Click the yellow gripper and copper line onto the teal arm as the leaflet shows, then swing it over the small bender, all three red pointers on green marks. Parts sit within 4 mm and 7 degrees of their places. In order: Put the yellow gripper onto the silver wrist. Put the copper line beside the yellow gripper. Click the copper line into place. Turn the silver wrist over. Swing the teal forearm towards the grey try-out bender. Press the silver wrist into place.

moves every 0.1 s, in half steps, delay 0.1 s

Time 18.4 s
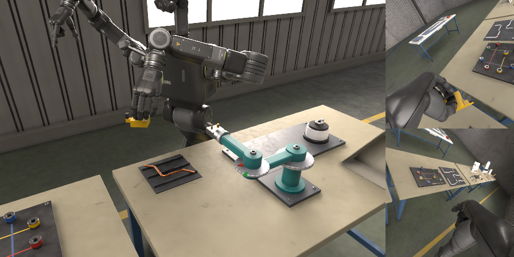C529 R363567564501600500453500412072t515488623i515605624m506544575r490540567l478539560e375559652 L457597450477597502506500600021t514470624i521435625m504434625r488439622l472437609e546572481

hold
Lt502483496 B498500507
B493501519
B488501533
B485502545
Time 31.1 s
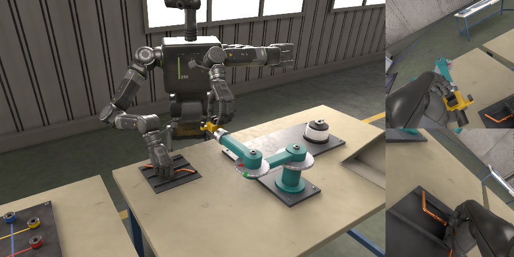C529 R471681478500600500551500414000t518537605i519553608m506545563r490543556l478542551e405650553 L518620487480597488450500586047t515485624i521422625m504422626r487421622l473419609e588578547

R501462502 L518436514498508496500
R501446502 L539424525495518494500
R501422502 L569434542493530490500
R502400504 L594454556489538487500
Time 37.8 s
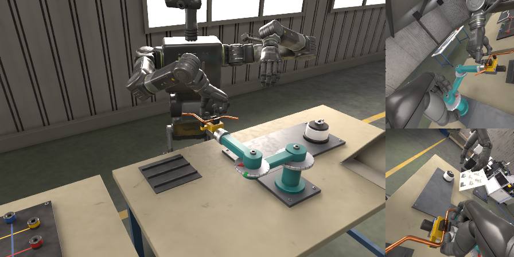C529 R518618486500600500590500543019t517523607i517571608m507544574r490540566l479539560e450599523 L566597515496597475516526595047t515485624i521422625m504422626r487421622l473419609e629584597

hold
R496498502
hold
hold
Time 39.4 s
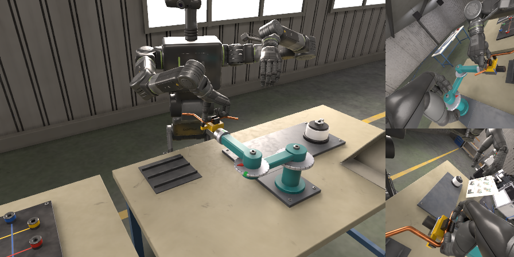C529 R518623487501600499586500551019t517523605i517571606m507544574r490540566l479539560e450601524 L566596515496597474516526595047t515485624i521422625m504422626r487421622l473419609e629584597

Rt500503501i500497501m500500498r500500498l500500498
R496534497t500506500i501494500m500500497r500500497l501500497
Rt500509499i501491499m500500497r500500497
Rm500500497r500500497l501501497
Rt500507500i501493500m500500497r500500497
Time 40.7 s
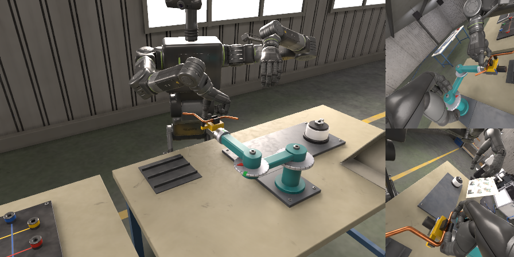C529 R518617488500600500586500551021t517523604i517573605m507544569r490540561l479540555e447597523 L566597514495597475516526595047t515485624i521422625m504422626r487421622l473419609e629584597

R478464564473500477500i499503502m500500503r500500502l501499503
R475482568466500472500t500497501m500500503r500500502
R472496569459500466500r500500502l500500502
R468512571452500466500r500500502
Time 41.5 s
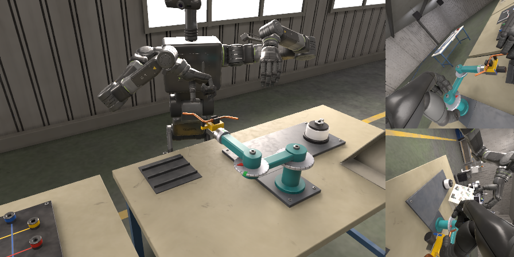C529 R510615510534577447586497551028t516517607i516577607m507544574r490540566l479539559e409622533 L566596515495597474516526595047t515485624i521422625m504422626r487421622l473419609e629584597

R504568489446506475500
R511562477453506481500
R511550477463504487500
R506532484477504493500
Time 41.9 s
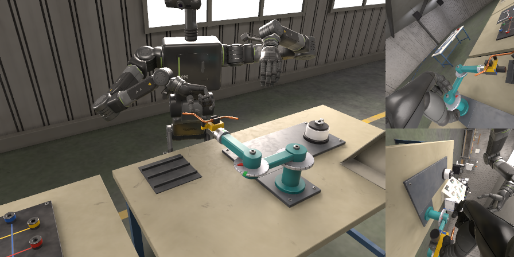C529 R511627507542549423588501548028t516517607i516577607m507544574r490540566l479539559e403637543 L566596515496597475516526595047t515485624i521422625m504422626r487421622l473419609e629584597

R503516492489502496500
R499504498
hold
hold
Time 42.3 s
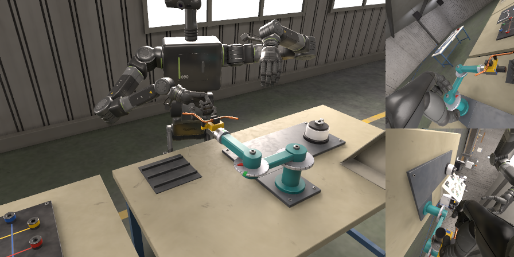C529 R512630505542542419588502547028t516517607i516577607m507544574r490540566l479539559e402639545 L566596515496597474516526595047t515485624i521422625m504422626r487421622l473419609e629584597

hold
hold
R499500498
hold
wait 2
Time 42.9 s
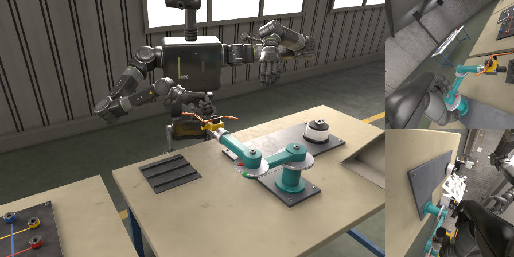C529 R512630505542542420588502547028t516517607i516577607m507544574r490540566l479539559e402639545 L566596515496597474516526595047t515485624i521422625m504422626r487421622l473419609e629584597

hold
R498498501t500498504i500504506m499500505
Rt503491512i501513515m499505523
Rt500482516i503522516m498528543
Rt497477511i507519509m498551542
Rt498482505i506513502m501554525
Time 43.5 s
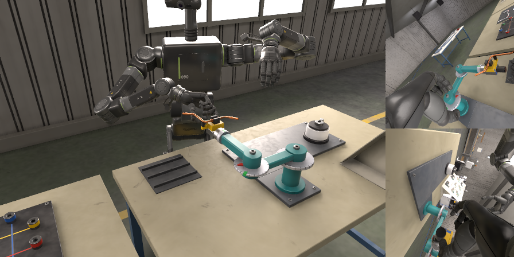C529 R512630505542542420588502547060t518503622i518597624m503559611r490540566l479539559e402639545 L566596515496597474516526595047t515485624i521422625m504422626r487421622l473419609e629584597

Rt500489500i504505500m503532506
Rt500496500i502503500m502515500
hold
Rt499503501i500495501m500497500
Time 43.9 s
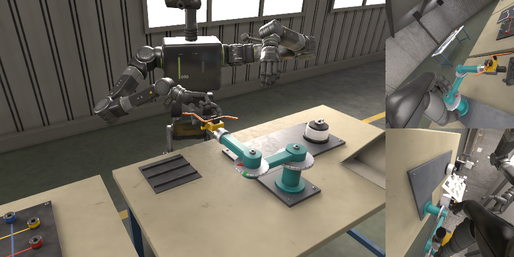C529 R512630505542542420588502547096t516488623i524606624m506604625r490540566l479539559e402639545 L566596515496597474516526595047t515485624i521422625m504422626r487421622l473419609e629584597

R500500496497500499500t499509501i500490501m500489500
R502502490494500496500t500511501i500490500m500488500
R504506485488500493500t500511500i500493499m500495500
R507508477481500489500t500504500i500499499m500495500
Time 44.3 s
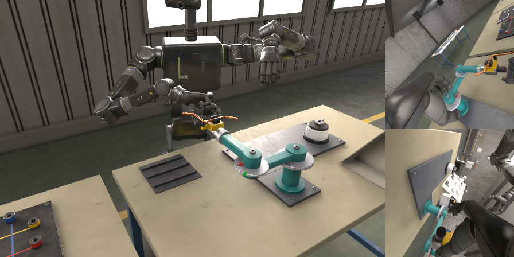C529 R512630504542539418588502547080t515498625i523593626m506594625r490540566l479539559e403640546 L566596515496597474516526595047t515485624i521422625m504422626r487421622l473419609e629584597

R508510471476502487500m500499500
R509510469475502485500t500507500i500496500m500495499r500500499
R508512467474500484500t500502500i500498500m500498500r499500500
R510512466474500484500t500506500i500497500m500496500
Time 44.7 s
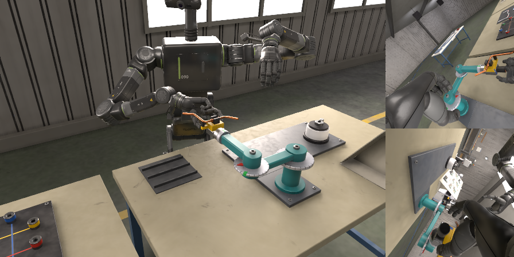C529 R514632498544523413589502546071t515505625i523590625m506590625r490540566l479539559e403645550 L566596515496597474516526595047t515485624i521422625m504422626r487421622l473419609e629584597

R509512469475500485500t500498500i500501500m500501500
R508510471477502489500t500501500i500498500m500498500
R505506478482502491500t500506500i500492500m500492500r501500500
R505504487488500495500t500511500i500488500m500488500
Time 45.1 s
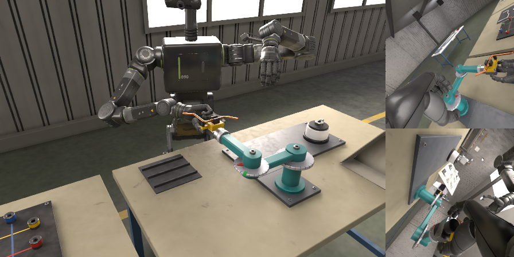C529 R516634491545504411589501545068t515506625i523589625m506588625r490540566l479539559e405649552 L566596515496597474516526595047t515485624i521422625m504422626r487421622l473419609e629584597

R499500494494500496500t500511500i500488500m500488500
Rt500510500i500488500m500488500
R497498499t500498500i500499500m500499500
Rt500514498i499495499m500495498r500500499l500500499
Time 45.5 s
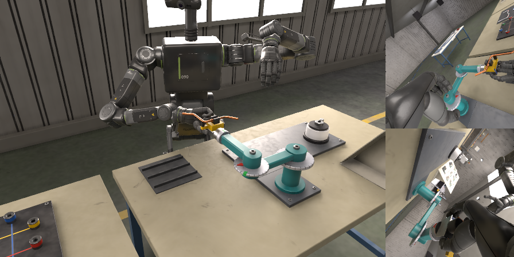C529 R517634490545500411589501545048t515514625i524577626m506577626r491540566l479539559e405649552 L566596515496597474516526595047t515485624i521422625m504422626r487421622l473419609e629584597

R497498499t502530493i499488498m500488496r500500497l500500498
Rt503540488i498482496m500482494l501500497 Lt504498501i500496500m500499500
Ri499481496r500500497 Lt529483498i501481499m500488502r500495500l499499500
Rt503540487i498478495m499479493r499500497l501501497 Lt549461486i503460491m500464500r499483500l497492498
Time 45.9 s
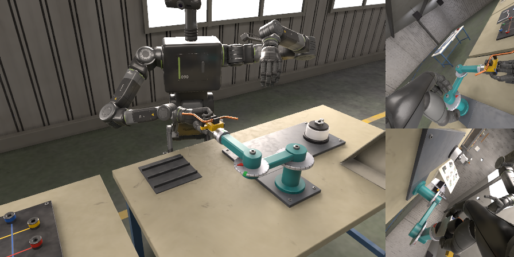C529 R517634490545500411589501545046t516516624i523577625m507577625r491540563l479539557e405649552 L566596515496597474516526595048t519483625i521419626m504421626r487421622l473419609e629584597

Lt547442468i504451480m500443489r497460495l493480493
Rr500500497l500500498 Lt518435457i504461478m500444476r496450484l491470486
Rl500500498 Lt490448464m500465478r496456476l491470482
Rr500501497l500500498 Lt484472480i501492492m500485487r498475481l495483487
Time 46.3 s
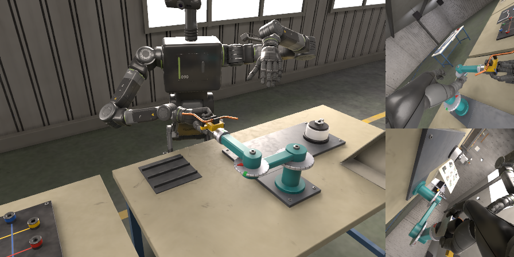C529 R517634490545500411589501545046t515516625i523577625m506577625r490540560l479539554e405649552 L566596515496597475516526595039t573415586i525364605m504357611r484372612l464392599e629584597

Lt491492496i499501501m500497497r499491491
Rl500501499 Lt498507506i494522517m499517512r500506505l500501500
Rr500501499l500501499 Lt494521513i491555527m500570519r502549522l502521511
Lt482534511i493577519m501599487r506591502l510559506
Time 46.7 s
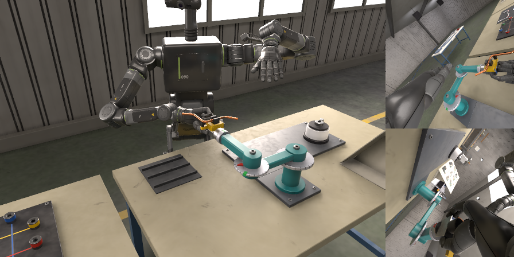C529 R517634490545500411589501545046t515516625i523577625m506577625r490541557l479540552e405649552 L566596515496597474516526595020t560404581i522375614m504362614r483363604l462385594e629584597

Lt467541500i498565505m502579458r507587462l515573477
Rr499501499l500501499 Lt467541496m501534458r504548451l511550457
Lt469542495i500514497r502512470l508517467
Lt471542491i499508498l503502488
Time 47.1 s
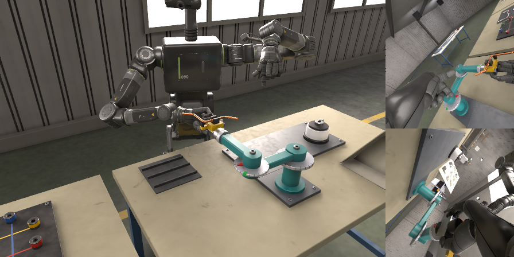C529 R517634490545500411589501545046t515516625i523577625m506577625r490542556l478541551e405649552 L566596515496597475516526595000t553413590i516441627m506456580r490460574l476461569e629584597

Lt473540492m500501498r500500494l501500495
R498498501503500496500 Lt474541491i499507498m500501498
R500496500505500491500 Lt474542490i498507498m500501498l500499497
R500496500511500481500 Li498505498m500500498
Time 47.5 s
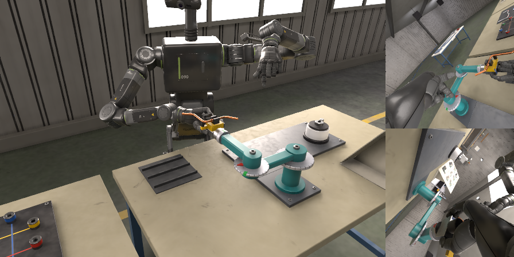C529 R517634490545500411589499545046t515516625i523577625m506577625r490542556l478542551e405649552 L566596515496597474516526595000t536411592i516447626m506457577r490460567l478462561e629584597

R500494500518500469500 Lt489531495i498503499m500499498
R503494501525500456500 Lt494511499i497499500
R501494502529500446500t507540486r500501499 Lt496503499
R500492500533500440500 L497500490t499502499
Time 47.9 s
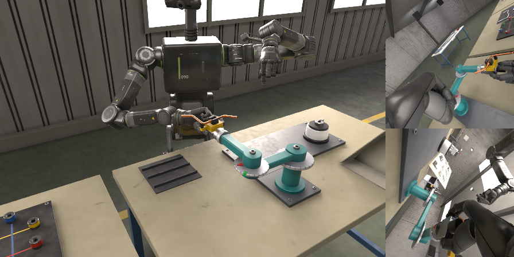C529 R517634490546502411586474543046t513516624i524576625m507577625r490542556l478542551e408656558 L566596515496597474516526595000t525455580i517451625m506456575r490460566l478461560e629584597

R500492500536500438500 L494506470t499501499i498500500
R500492500536502438500 L491514444498498501500
R500494500536502436500 L487520419496498500500t498500500i499500500
R500494500536502436500 L485524405496498500500t498500500e476496438
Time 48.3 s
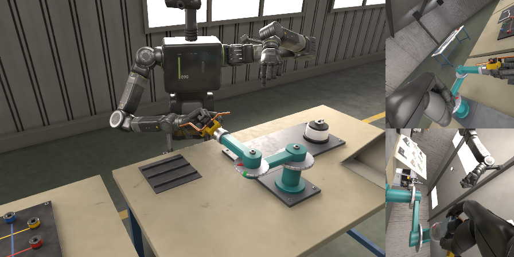C529 R517634490547505412567432532046t514515624i524575625m507576625r490543556l478542551e416665567 L565598507495596474516526595000t524456580i517451625m506456575r490460566l478461560e627584590

R500494500536500436500t507542487i498481495m499481494 L484526399494496501500t498500500e474498437
R497494499536500438500e555532540 L484524399494496501500e468500435
R497494499536500438500 L484526399493496499500i500501500e466504434
R499494498536500438500 L484524399491494500500t499500500
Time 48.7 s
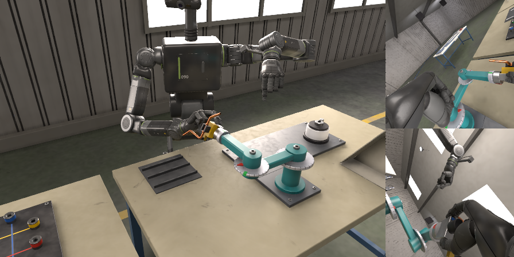C529 R517633490549506413532406512046t514515624i524575625m507576625r490543556l478542551e426672575 L562604487496596471514529595000t522456580i517451625m506456575r490460566l478461560e621584577

R500494500536500438500 L484526399491494500500
R500494500536500438500e575520548 L484524399492496502500
R500494500536500438500 L485524401494496501500
R498494501536500438500t508542487e576510546 L484524399494494501500
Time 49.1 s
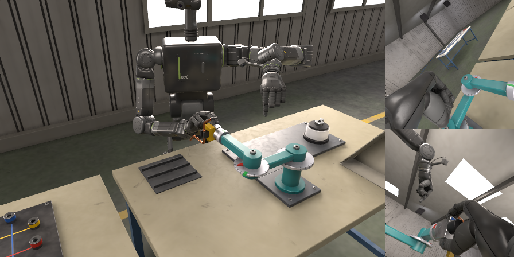C529 R517633490551506414490401487046t514514624i524575625m507575625r490543556l478542551e440676584 L559609467496594467511533594000t521456580i517452625m506456575r490460566l478461560e612586564

R498494501536500438500e562504532 L484524399491494500500
R498494501536500438500e543498510 L485528401491496500500
R498494501536500438500e530496494 L484534403
R500494500536500438500e523494484 L487546418494496501500
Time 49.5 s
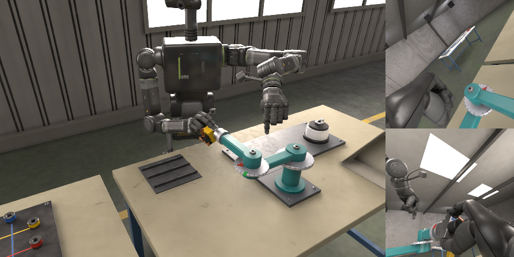C529 R517633489553504415451420465046t514514624i524575625m507575625r490543556l478542551e448677587 L556615447497593463508537593000t521456580i517452625m506456575r490460566l478461560e599589552

R500494500536500438500t509542486e520492477 L488558439
R500494500536498438500e516490470 L492558461
R501494502537498440500e512488465 L497550479
R501494502535498443500e511488463 L496532493
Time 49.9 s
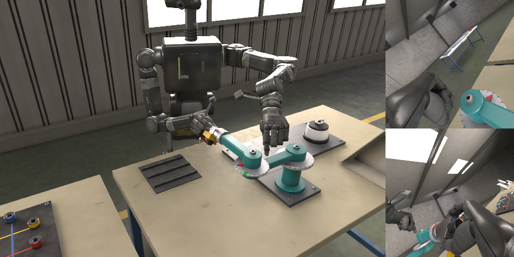C529 R516633489555502416425457450046t514515624i524575625m507576625r490543556l478542551e451675582 L555626435497592462506538592000t521456580i517452625m506456575r490460566l478461560e592595547

R501494502529498450500e509486464 L495512503
R501494502523498460500t510542486e507488470 L491502509
R501494502516498470500e505490478 L489496510
R495494498511496481500e492494479 L487498511
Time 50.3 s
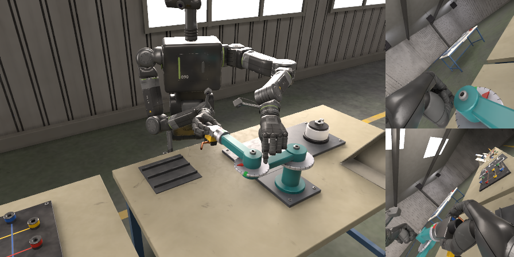C529 R516633489555501416417492445046t514515624i524575625m507576625r490543556l478542551e452673577 L554629435497592461506539592000t521456580i517452625m506456575r490460566l478461560e592596547

R485494492505490491500e468496476 L489496510
R467494478501480497500e434496470
R449494463500468500500e399490467 L493496504
R435494449500460500500e373478459
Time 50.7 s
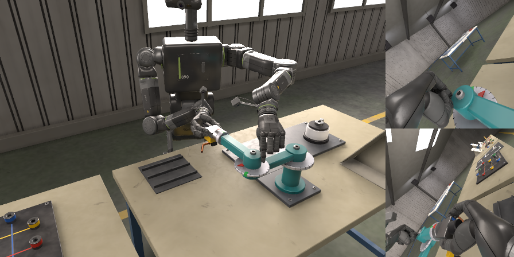C529 R513633486562500421421498438046t514515624i524575625m506576625r490543556l478542551e441672572 L553629436497592461506539592000t521456580i517451625m506456575r490460566l478461560e593596547

R427494438500454500500t510542486 Li500502500
R429494428499450498500
R436494420499448498500e352410434
R443492414499448498500e353368414
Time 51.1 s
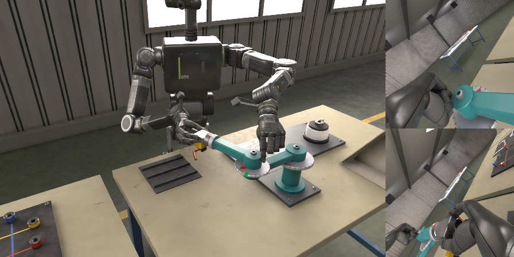C529 R501633474583500444444498417046t516514624i524575625m506575625r490543556l478542551e413662562 L553629436497592461506539592000t521456580i517452625m506456575r490460566l478461560e593596547

R446492408502448499500e378346410
R453492407502450499500e427364424
R461492410502454499500
R473492426503460501500 Li500499500
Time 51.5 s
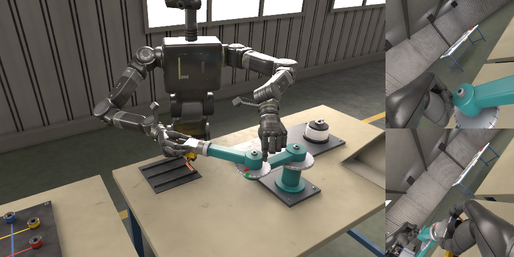C529 R493633458597500474474497403046t516514624i523575625m506575624r490543556l478542551e398638548 L554629436498592461505539592000t521456580i518454624m506456575r490460566l478461560e593596547

R482490449503472501500 Li500499500
R489490472503484501500
R491492491502492499500
R494492501e507502496
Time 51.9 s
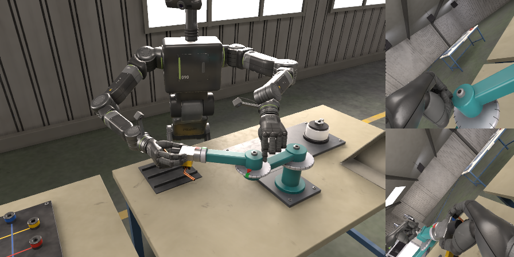C529 R490633449600501490490498400046t515514624i523575625m506575624r490543556l478542551e401632542 L554629436497592461505539592000t521456580i518455624m506456575r490460566l478461560e593596548

R495492507500500500500
R495492507500502500500
Li499497501
Li499496501
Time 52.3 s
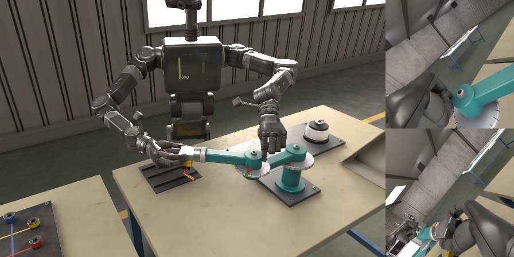C529 R490633449599501489490498401046t515514624i523575625m506575624r490543556l478542551e400634543 L554629436497592461506539592000t521456580i518455624m506456575r490460566l478461560e593596547

hold
Li499496501
Li499495501
R495492498502496499500
R495492494
R494492492500494500500 Li499495502
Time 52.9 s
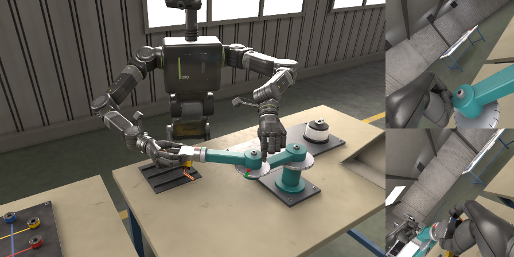C529 R490633449600501490490499400046t515514624i523575625m506575624r490543556l478542551e401633542 L554629436497592461506539592000t521456580i517453624m506456575r490460566l478461560e593596547

R494492492499494498500e517504494 Li499494502
Li499496501
Li500499500
R496492506 Li500499500
